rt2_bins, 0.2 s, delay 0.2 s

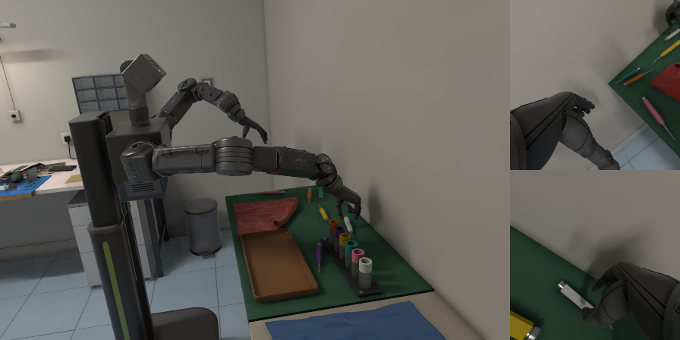R 689 -266 39, 0 0 -100, 98 -21 0, 18, tips 13 18 104, 13 61 105, 5 37 62, -8 34 55, -18 33 50. L 457 186 195, 0 0 -100, -100 0 0, 81, tips 13 10 103, 18 -89 104, 3 -90 105, -11 -90 102, -24 -88 86. Base. Camera 279 -1236 564, 12 94 -32, 99 -15 -7

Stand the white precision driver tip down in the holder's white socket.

0 129 132 128 128 128 128 199 128 128 128 128 128 128 128 128 128 128 128 128 128 128 128 128 128 128 128 128 128 0 128 128 128 128 128 128 128 128 128 128 128 128 128 128 128 128 128 128
